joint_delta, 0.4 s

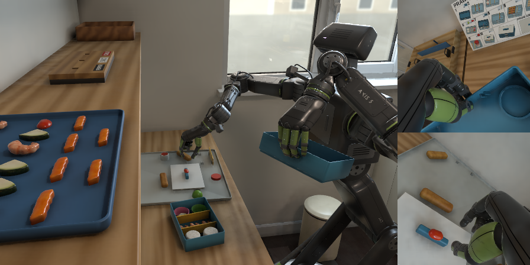R joints 87 54 -101 113 35 -63 81, 542 -221 96, 18 -1 -98, 98 -8 18, 14, tips 15 26 124, 16 67 125, 6 43 74, -9 40 66, -22 39 60. L joints 113 69 -66 121 83 -115 69, 381 332 373, -1 0 -100, -90 -43 1, 0, tips 15 -40 125, 21 -52 125, 4 -53 124, -12 -51 120, -28 -51 109. Torso joints 448. Base. Camera 750 1009 740, -19 -90 -40, -98 20 0

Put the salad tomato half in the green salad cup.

R466473492456480567468501t501500500i500500500m500500500l500500500 L501499500498501499499500t502469485i498521489m501504499r500502499l500500500 B500500500
